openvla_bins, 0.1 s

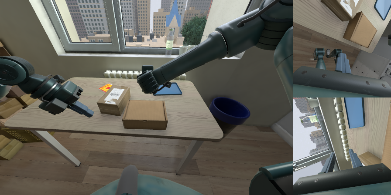R 1 -108 518, -3 -28 96, 1 96 28, 43. L -213 59 363, 49 59 64, 85 -47 -22, 0. Base. Head -8 38. Camera 448, 0 -79 -61

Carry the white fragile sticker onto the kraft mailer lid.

128 128 128 128 128 128 100 128 128 128 128 128 128 1 135 134 138 128 128
